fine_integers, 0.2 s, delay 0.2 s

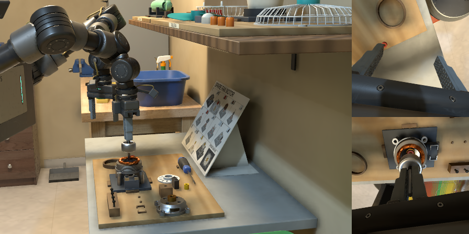R 544 -51 170, 1 0 -100, 50 -87 0, 8. L 397 173 177, 0 0 -100, -95 32 0, 89. Base. Camera 915 -1448 558, -15 96 -22, 99 15 -1
54416,-5082,17047,-30337,-8155,-118,755,39725,17266,17717,18349,-25474,38,8946,0,0,0

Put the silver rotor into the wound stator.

54391,-5062,15253,-30319,-8148,-109,0,39699,17259,17735,18351,-25480,37,8946,3,0,-4
